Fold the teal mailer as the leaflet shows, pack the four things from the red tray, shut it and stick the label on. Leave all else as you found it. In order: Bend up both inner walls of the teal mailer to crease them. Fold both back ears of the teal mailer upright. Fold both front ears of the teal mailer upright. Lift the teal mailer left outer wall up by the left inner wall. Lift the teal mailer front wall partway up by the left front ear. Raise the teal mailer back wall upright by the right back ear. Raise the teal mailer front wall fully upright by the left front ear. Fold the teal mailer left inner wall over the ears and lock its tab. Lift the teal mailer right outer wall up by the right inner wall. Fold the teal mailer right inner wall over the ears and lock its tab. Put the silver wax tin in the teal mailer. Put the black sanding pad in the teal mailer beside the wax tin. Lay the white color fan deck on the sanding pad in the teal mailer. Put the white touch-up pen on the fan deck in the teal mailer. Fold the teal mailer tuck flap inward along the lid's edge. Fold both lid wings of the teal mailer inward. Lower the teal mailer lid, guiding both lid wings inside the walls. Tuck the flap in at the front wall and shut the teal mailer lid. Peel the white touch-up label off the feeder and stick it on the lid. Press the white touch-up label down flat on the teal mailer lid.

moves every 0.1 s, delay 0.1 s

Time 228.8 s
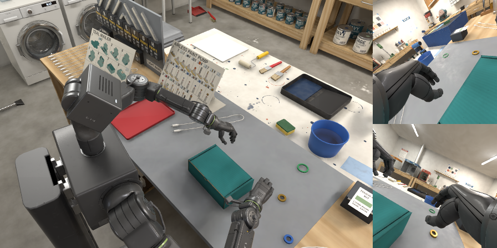C543 R571733408523572565559437550030t513519604i518561605m504561605r489561602l477563592e516709302 L546733469522596486403519483015t513473603i518447605m503445605r489443602l477442592e446682501

R553500457505513478500 L484492489511518490500m500499501
R554500457504514479500 L484493488511518491500
R554501456503515480500 L485493489511517491500
R555501457503516480500 L489495492507513494500
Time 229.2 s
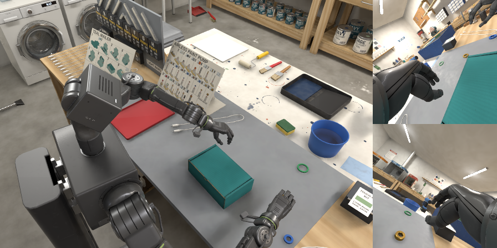C543 R590732395547560565548421539030t513519604i518561605m504561605r489561602l477563592e507719303 L542730465530595492405531505019t512476605i518445605m503445605r489443602l477442592e441681503

R552501459502516481500
R537501471501512487500 L497499498501503499500
hold
hold
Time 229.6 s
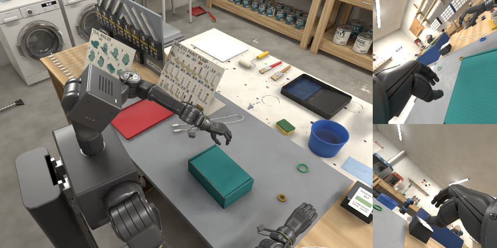C543 R606732383566548557537412531030t513519604i518561605m504561605r489561602l477563592e504727313 L540729464534594494407534515020t512477605i518445605m503445605r489443602l477442592e438681504

R501499499501502499500 L498499500
R499499500
hold
hold
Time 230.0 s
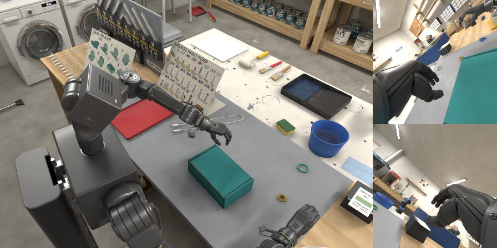C543 R607732382568547556537412529030t513519604i518561605m504561605r489561602l477563592e504728315 L540729464534594494407534515020t512477605i518445605m503445605r489443602l477442592e438681505

hold
hold
R498498500 L498500500
L498500501
R498499501
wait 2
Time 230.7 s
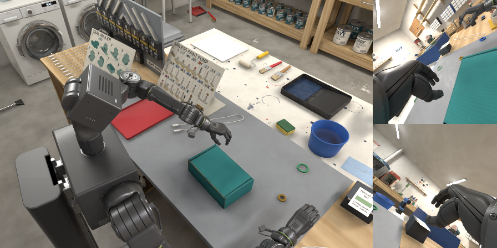C543 R607732382568547556537412529030t513519604i518561605m504561605r489561602l477563592e504728315 L540729464534594494407534515020t512477605i518445605m503445605r489443602l477442592e438681505

hold
hold
B500495503
B500487508
B500477514
